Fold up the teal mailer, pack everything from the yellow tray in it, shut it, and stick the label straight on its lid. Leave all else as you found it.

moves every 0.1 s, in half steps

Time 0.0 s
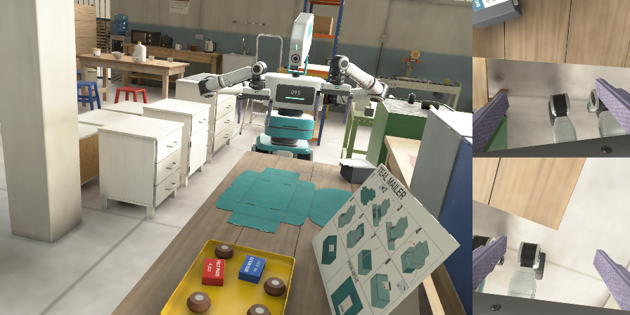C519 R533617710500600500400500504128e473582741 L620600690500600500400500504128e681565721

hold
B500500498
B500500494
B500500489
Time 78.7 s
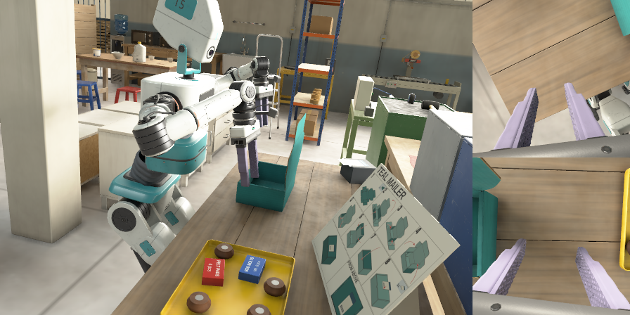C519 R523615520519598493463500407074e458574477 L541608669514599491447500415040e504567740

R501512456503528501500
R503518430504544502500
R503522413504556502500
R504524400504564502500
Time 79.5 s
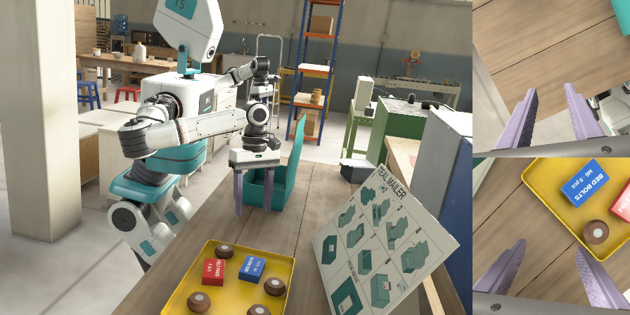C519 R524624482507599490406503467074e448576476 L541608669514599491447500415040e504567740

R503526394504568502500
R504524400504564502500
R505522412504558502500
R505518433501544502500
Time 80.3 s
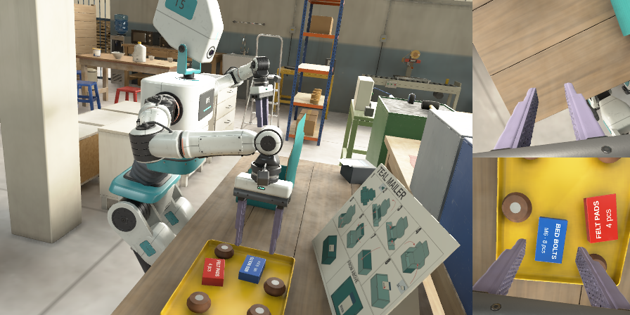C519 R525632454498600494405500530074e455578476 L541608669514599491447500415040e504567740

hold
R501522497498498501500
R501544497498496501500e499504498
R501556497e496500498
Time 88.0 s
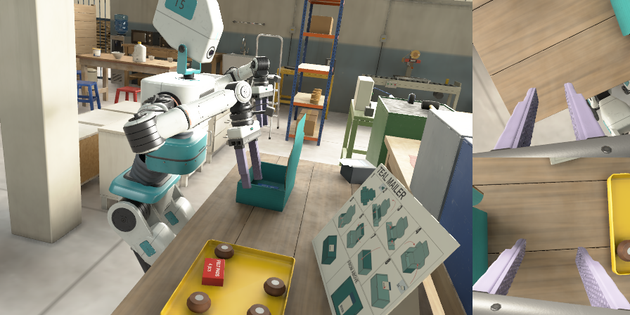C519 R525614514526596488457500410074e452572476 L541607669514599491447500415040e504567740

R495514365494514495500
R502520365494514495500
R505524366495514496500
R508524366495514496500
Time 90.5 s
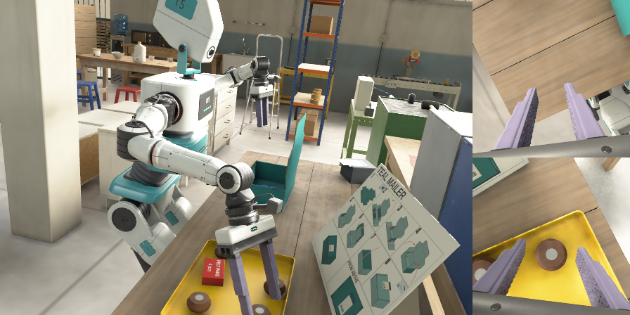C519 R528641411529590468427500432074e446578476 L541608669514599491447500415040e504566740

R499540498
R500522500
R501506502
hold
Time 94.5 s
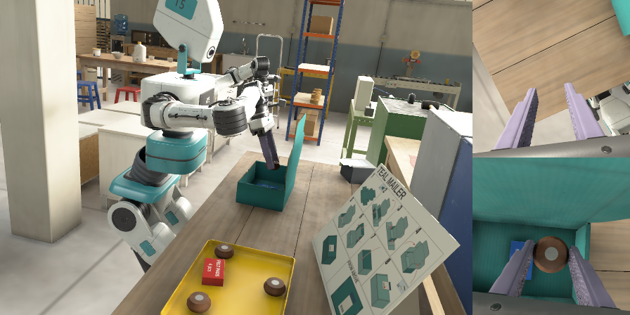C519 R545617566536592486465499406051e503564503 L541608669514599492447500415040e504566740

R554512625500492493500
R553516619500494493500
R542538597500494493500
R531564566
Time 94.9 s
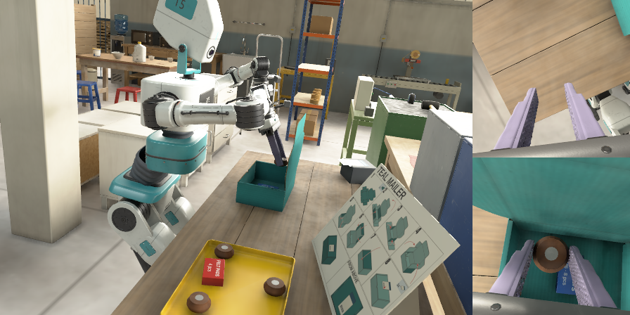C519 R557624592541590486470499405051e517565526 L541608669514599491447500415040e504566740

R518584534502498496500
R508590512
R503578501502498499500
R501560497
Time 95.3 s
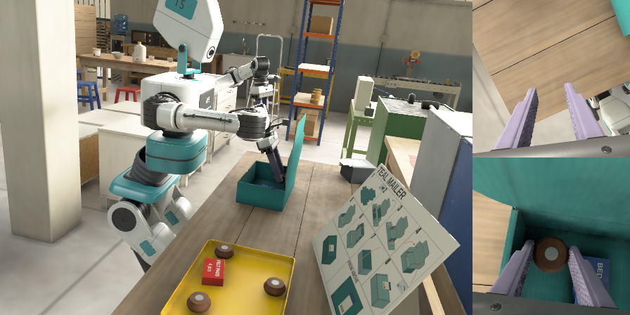C519 R559642595542590487471500404051e519574530 L541608669514599491447500415040e504567740

R501544497
R500534500500500500511
R500520500
hold
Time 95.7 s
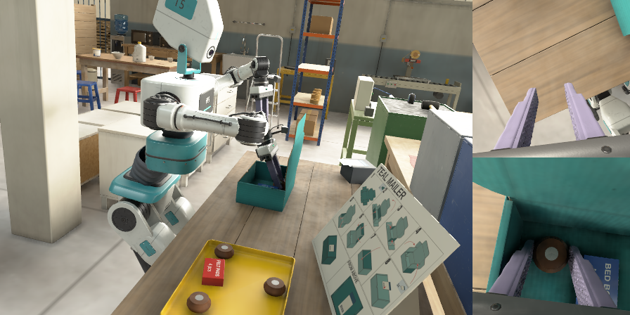C519 R559647595542590487471500404058e519577530 L541607669514599491447500415040e504567740

hold
R500496500
R500474500
R500446500
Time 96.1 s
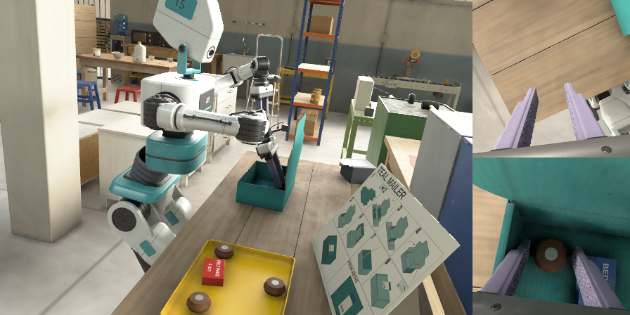C519 R559644595542590487471500404062e519576529 L541608669514599491447500415040e504567740

R498420501
R496402498500500500513
R486404473501502504500
R473420443502506506500
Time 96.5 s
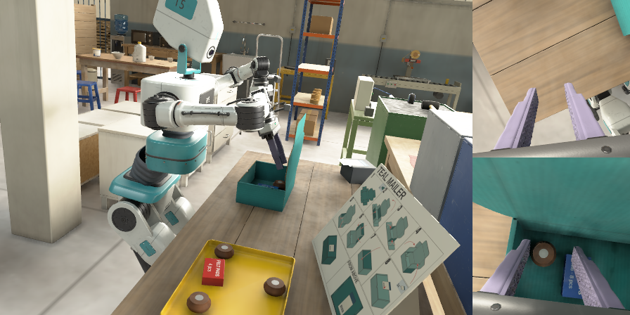C519 R557626592541590487470500404062e518566527 L541608669514599491447500415040e504567740

R459454412503508508500
R449486387503510512500
R445500378505510514500
R444502376505510514500
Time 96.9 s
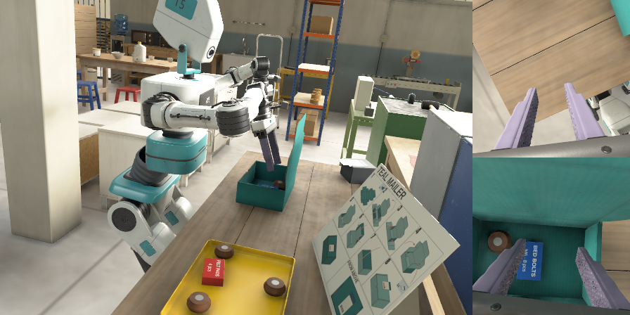C519 R545619566533594488464501407075e505565505 L541608669514599491447500415040e504567740

R442500377503510512500
R442502377503512512500
R442502377505512514500
R444500376505510514500
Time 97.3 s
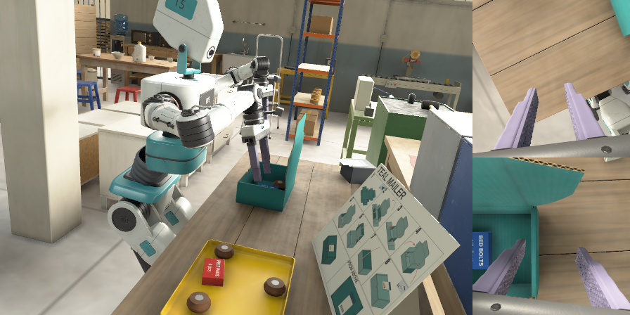C519 R535619543525596490457502410075e482569485 L541608669514599491447500415040e504567740

R445502378502510513500
R447504376502512513500
R452506373501516509500
R456508372501518504500
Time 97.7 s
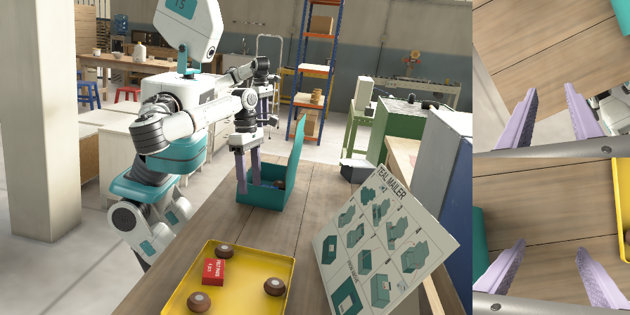C519 R522620512516598491448501415075e455573476 L541608669514599491447500415040e504567740

R461512372498518501500
R465514371496520501500
R467516370496522501500
R467516370496522498500
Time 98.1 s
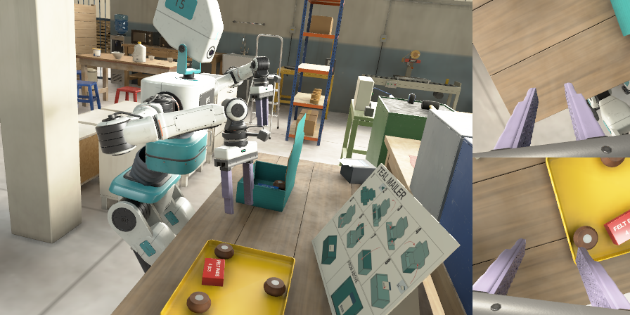C519 R514623483514598488435500424075e435575476 L541608669514599491447500415040e504567740

R467516370495522496500
R470516371496522498500
R470516371496520498500e475506505
R468516369493520497500e482506502
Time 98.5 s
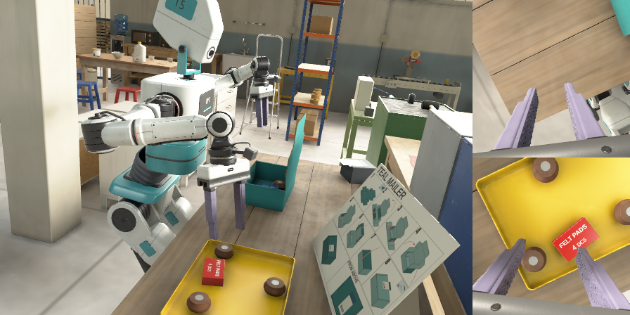C519 R507627455514598484424500435075e425576478 L541608669514599491447500415040e504567740

R468516369493522497500e493502500
R470516371496522498500e505500497
R470516378496520498500e514500495
R475514389494518499500e520500494
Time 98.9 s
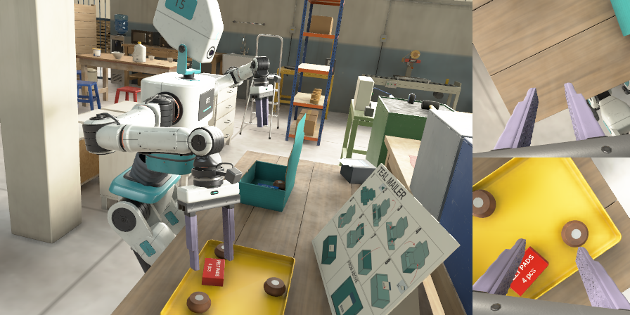C519 R500629430513597480416500446075e426576478 L541607669514599491447500415040e504567740

R481510416494514499500e523500494
R489506442496510498500
R497502471
R500500490497502499500
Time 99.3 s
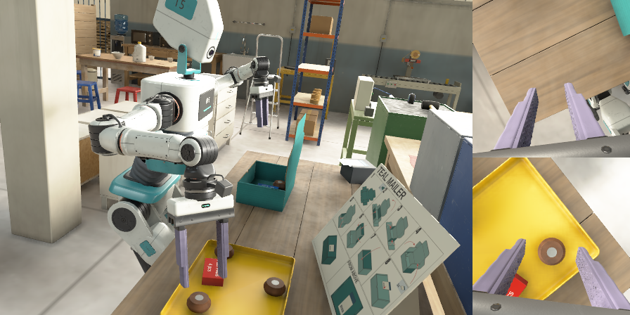C519 R497631417512597478412500453075e430576477 L541608669514599491447500415040e504567740

R502500499
hold
hold
hold
R497522502
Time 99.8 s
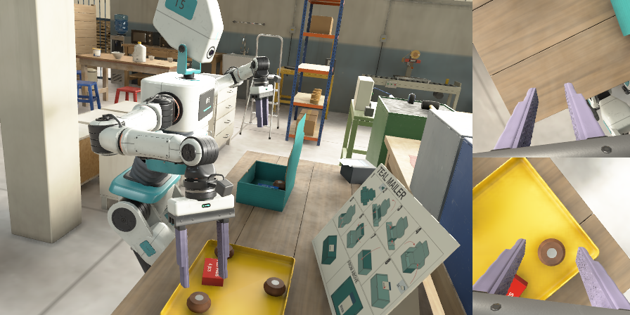C519 R497631417512597477412500453075e430576477 L541608669514599491447500415040e504567740

R493544505
R493554505
R497554502
R498548501
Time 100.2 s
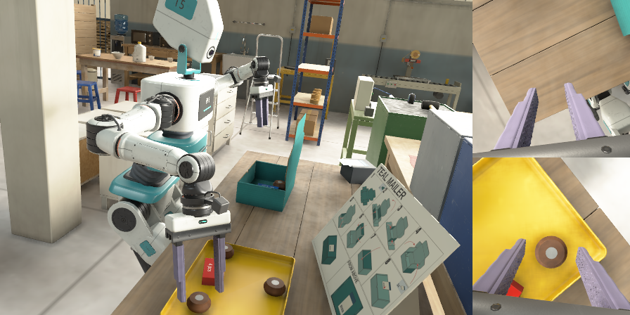C519 R496642417512597477412500453075e427576478 L541608669514599491447500415040e504567740

R498540501
R500522500
R500506500
hold
R500500500500500500472
R500500500
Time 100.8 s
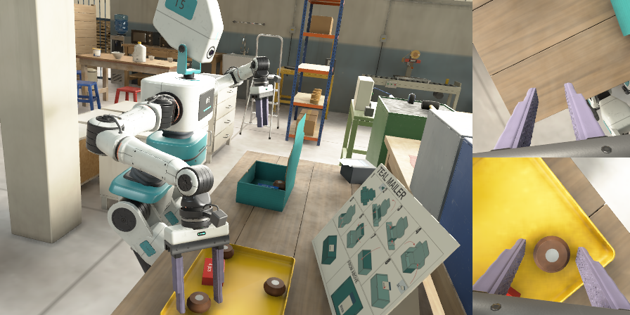C519 R496647417512597477412500453075e427576478 L541608669514599491447500415040e504567740

hold
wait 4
R500500500500500500494
hold
hold
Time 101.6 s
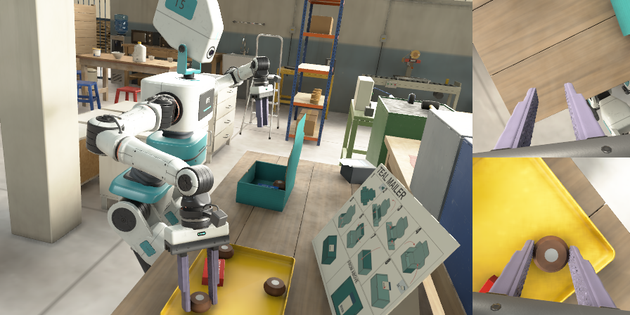C519 R496647417512597477412500453051e427576478 L541608669514599491447500415040e504567740

R500474500
R501448504
R507430524501496502500
R515426553501492502500
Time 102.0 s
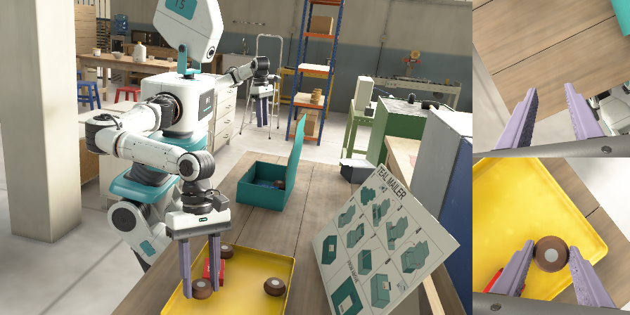C519 R496640419512597477412500453051e427576478 L541608669514599491447500415040e504567740

R524444588501486502500
R532470614504482502500e485504503
R535482626505480504500e493506500
R535484629505478504500e501502497
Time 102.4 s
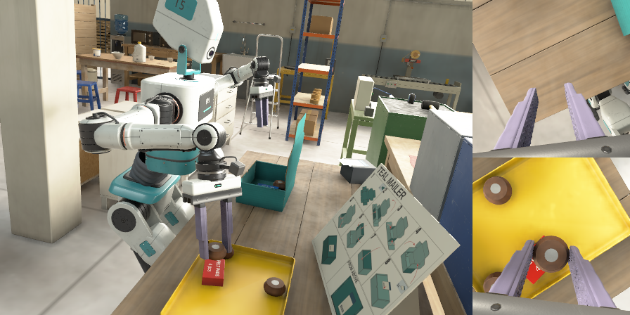C519 R503629442513597479419499441051e423576479 L541608669514599491447500415040e504567740

R535484629505478504500e512498497
R536486630507480503500e524500493
R536486630507480503500
R536484630505478504500
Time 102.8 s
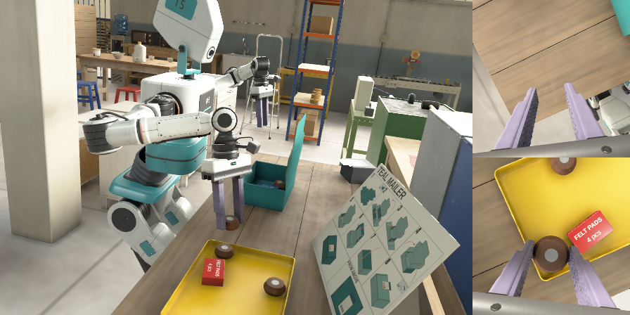C519 R510625471514598484429499429051e427576478 L541608669514599491447500415040e504567740

R536484630505478504500
R536486630505478504500
R536486630504478502500
R536486630504480502500e589484499
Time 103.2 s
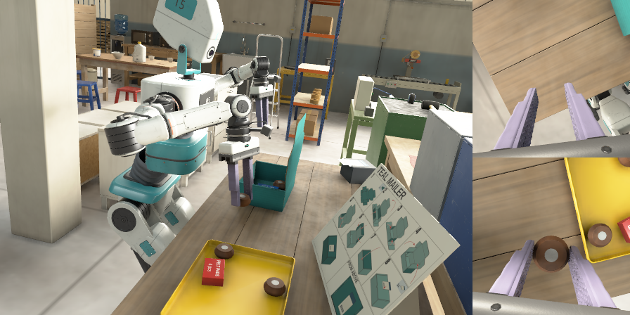C519 R518621499515598488442498419051e443575476 L541608669514599491447500415040e504567740

R533488630504482502500
R535490629504484499500
R535498629503486498500
R535500629501488497500
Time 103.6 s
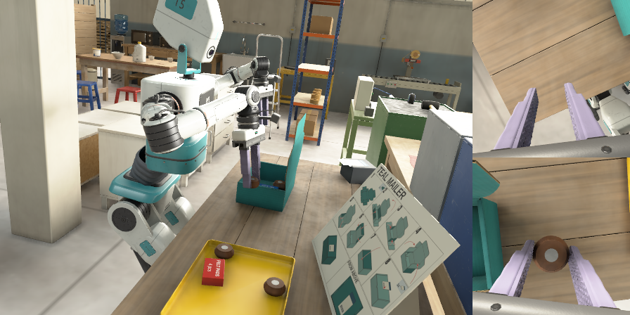C519 R526619527516598491452499412051e467571479 L541608669514599492447500415040e504566740

R533500630499488496500e618480548
R533500630499490496500e615474562
R534502627501490497500
R534502627502490496500
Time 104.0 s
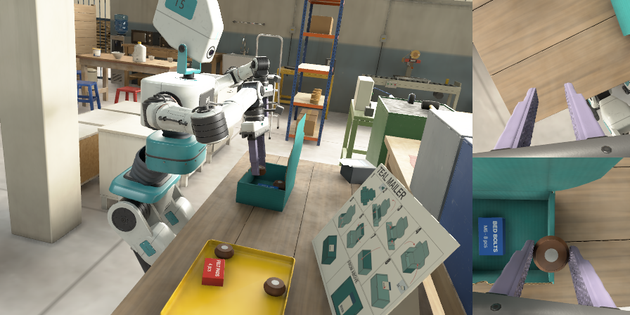C519 R532619552518598490458499409051e494566493 L541607669514599492447500415040e504566740

R535502629501490494500
R535502629501488494500
R535502626499488496500
R534508620499490496500
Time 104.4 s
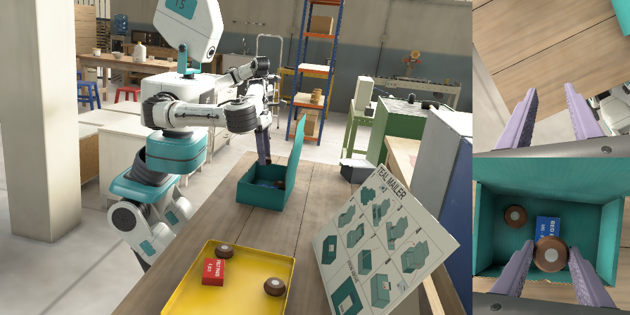C519 R540620584522597491467499406051e513564516 L541608669514599492447501415040e504566740

R527534596501492494500
R519562562
R512582528
R507588507502498499500
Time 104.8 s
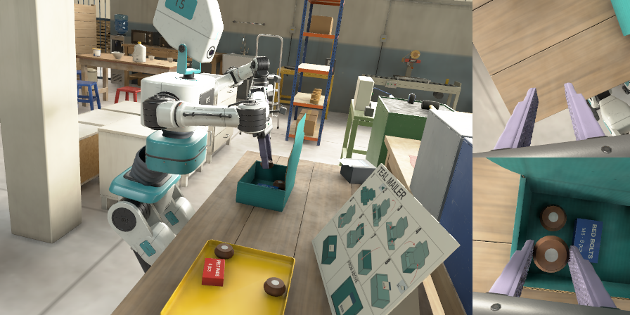C519 R544632599524597492470499405051e519569530 L541608669514599491447500415040e504566740

R502576499
R501558497
R501544497
R502534499500500500511
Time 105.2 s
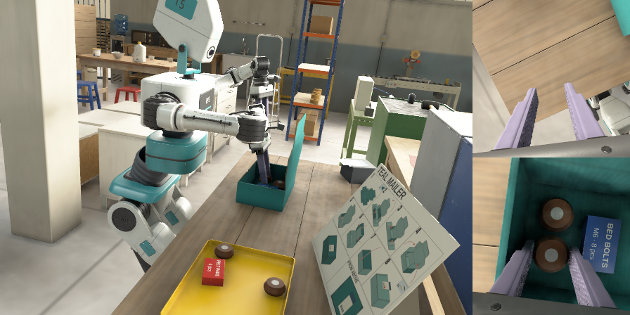C519 R545646599525597492471500404051e519577530 L541608669514599491447500415040e504567740

R500518500
hold
R500502500
hold
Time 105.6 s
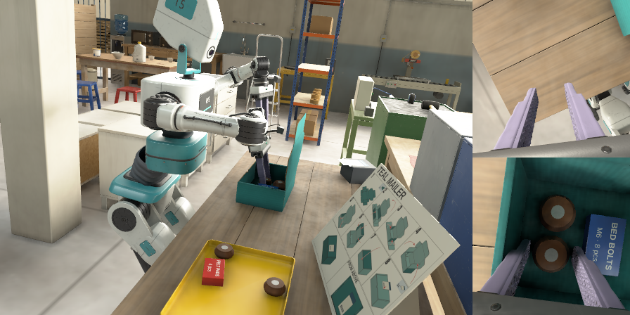C519 R545648599525597492471500404062e519578530 L541608669514599491447500415040e504567740

hold
R500496500
R500474500
R500448500
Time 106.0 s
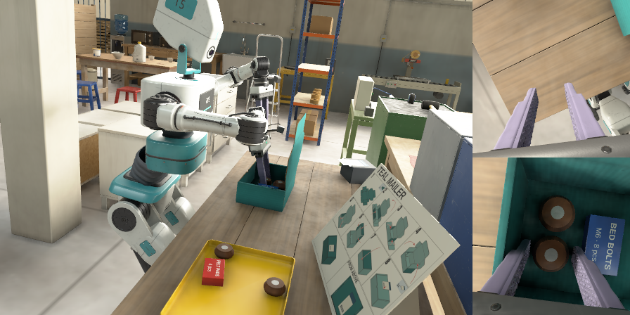C519 R545646599525597492471500404062e519577530 L541608669514599491447500415040e504567740

R498422501
R497404495500500500508
R494402477
R487412453498502501500
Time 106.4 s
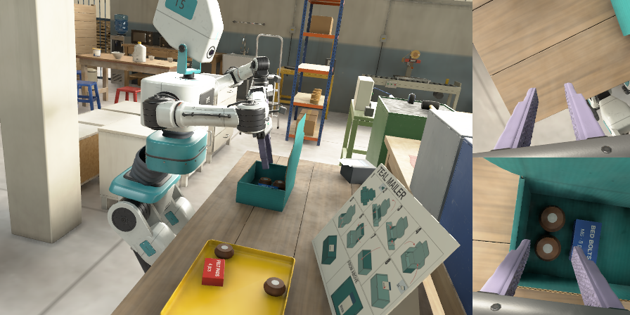C519 R544626597525597493471500404062e518566527 L541608669514599491447500415040e504567740

R480442417
R472474388500504500500
R468490376499504498500
R469492373497504499500
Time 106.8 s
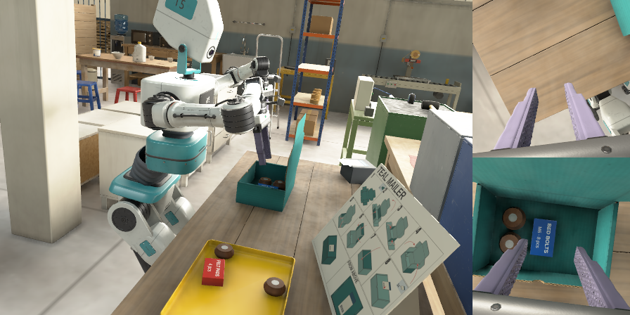C519 R538618575526596492469501405070e507564507 L541608669514599491447500415040e504567740

R469492373498504501500
R469492373498504501500e394512405
R469492373e382508416
R469492373497504499500
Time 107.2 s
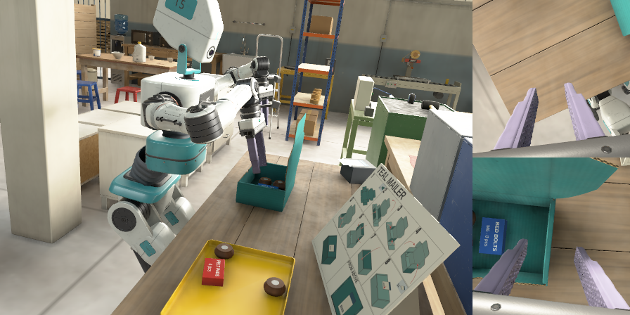C519 R532616550526596491467501406070e483566486 L541608669514599491447500415040e504567740

R469492373
R471494372497504499500
R480498371499506498500
R490506371498506497500
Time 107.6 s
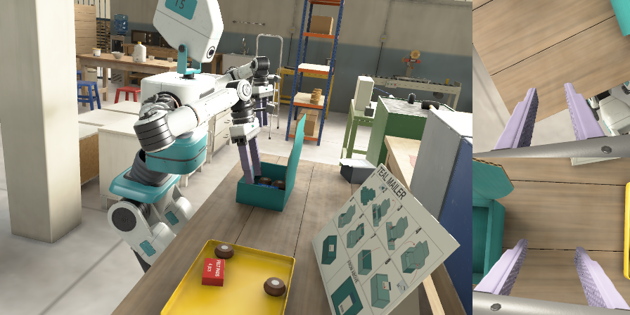C519 R526614519527596490464501407070e455572476 L541608669514599491447500415040e504567740

R501514371495508496500
R514522372495510496500
R521528372495510493500
R524530372494508492500
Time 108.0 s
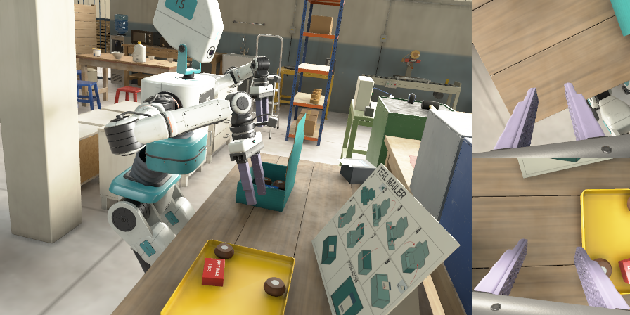C519 R528618491530595487458501409070e439575476 L541608669514599491447500415040e504567740

R525528374493508493500
R525530374494510495500
R525530374495510493500
R525530374494510492500
